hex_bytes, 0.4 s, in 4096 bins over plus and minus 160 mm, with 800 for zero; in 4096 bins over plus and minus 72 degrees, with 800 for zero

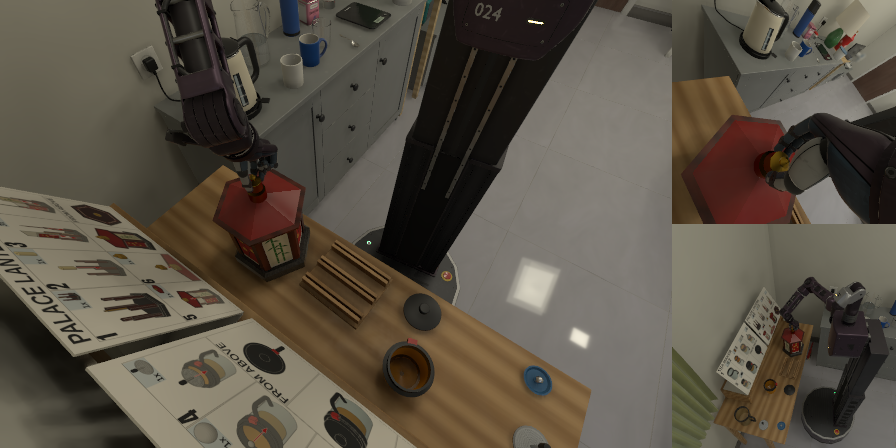R -154 471 400, -5 98 -20, 23 21 95, 23, tips 13 18 104, 20 53 106, 5 54 105, -9 34 54, -18 33 49. Base. Camera 732, 1 84 54, 100 -1 0

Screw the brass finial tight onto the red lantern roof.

7E87FA80B8008BDB7CE857F78178007FB7EA7FB8017DF8038017FF7DD7FC8007E4800800800
